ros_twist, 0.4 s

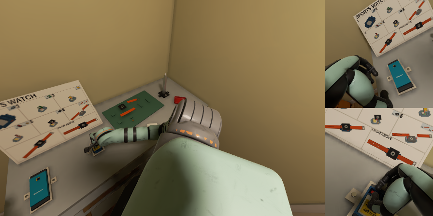R 494 -179 816, 22 34 -92, 89 -45 5, 3, tips 15 25 91, 16 45 93, 6 37 56. L 467 146 972, -7 -24 -97, -96 28 0, 22, tips 13 -15 91, 13 -63 92, 5 -37 62. Base. Head -67 46. Camera 55 -74 1441, 23 -64 -74, -92 -39 6

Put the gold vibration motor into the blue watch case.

right_twist: {linear: {x: 0.000, y: 0.000, z: 0.000}, angular: {x: 0.00, y: 0.00, z: 0.00}}
right_gripper: {position: 0.014}
right_thumb: {thumb_x: -0.003, thumb_y: -0.009, thumb_z: 0.000}
right_index: {index_x: -0.002, index_y: 0.026, index_z: -0.003}
right_middle: {middle_x: 0.000, middle_y: 0.000, middle_z: 0.011}
left_twist: {linear: {x: 0.000, y: 0.000, z: 0.000}, angular: {x: 0.00, y: 0.00, z: 0.00}}
left_gripper: {position: 0.023}
left_thumb: {thumb_x: 0.000, thumb_y: 0.000, thumb_z: 0.000}
left_index: {index_x: 0.000, index_y: 0.000, index_z: 0.000}
left_middle: {middle_x: 0.000, middle_y: 0.000, middle_z: 0.000}
cmd_vel: {linear: {x: 0.000, y: 0.000}, angular: {z: 0.000}}
head: {pan: 0.00, tilt: 0.00}
